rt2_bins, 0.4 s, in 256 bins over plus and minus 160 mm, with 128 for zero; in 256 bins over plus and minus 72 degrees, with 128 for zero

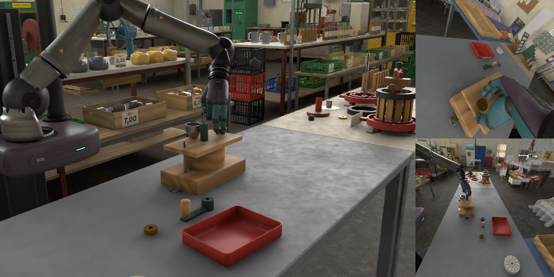R 426 382 132, 0 1 -100, 49 -87 -1, 39, tips 15 20 124, 23 74 125, 6 73 126, -10 40 66, -21 39 59. Base. Camera 1155 -554 446, -62 74 -28, 77 64 -1

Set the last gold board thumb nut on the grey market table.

0 128 128 128 128 128 66 152 128 128 128 128 128 128 128 128 128 128 128 128 128 128 128 128 128 128
